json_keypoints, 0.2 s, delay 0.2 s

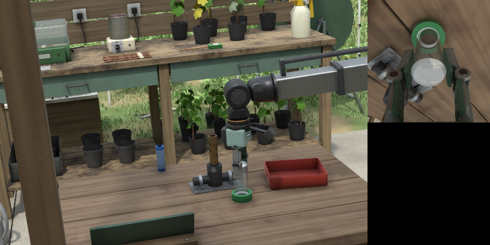R 799 72 88, 0 0 -100, 33 94 0, 37. Base. Camera 834 1679 770, 7 -95 -31, -100 -5 -7
{"arm": {"points": [799.1, 72.3, 207.7, 789.3, 45.1, 87.8, 808.4, 98.8, 87.6]}, "base": [0.0, 0.0, 0.000]}

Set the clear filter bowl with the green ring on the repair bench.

{"arm": {"points": [798.8, 71.8, 196.1, 790.1, 47.3, 76.2, 807.1, 95.5, 76.1]}, "base": [-0.1, 0.0, 0.000]}
